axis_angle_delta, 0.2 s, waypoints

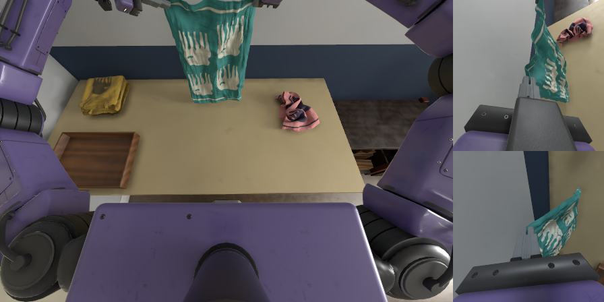R 677 -92 1264, 70 15 -70, -70 -1 -71, 2. L 679 177 1260, 49 -72 -49, -70 0 -71, 2. Base. Head 0 66. Camera 110 0 1480, 41 0 -91, 0 -100 0

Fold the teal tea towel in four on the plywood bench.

right position: 3.2 0.2 -1.7; rotation: 0.47 -0.86 -0.19 0.4; gripper: 0.1
left position: 3.2 0.2 -1.8; rotation: -0.05 0.46 0.89 0.4; gripper: 0.0
base: 0.0 0.0 0.0
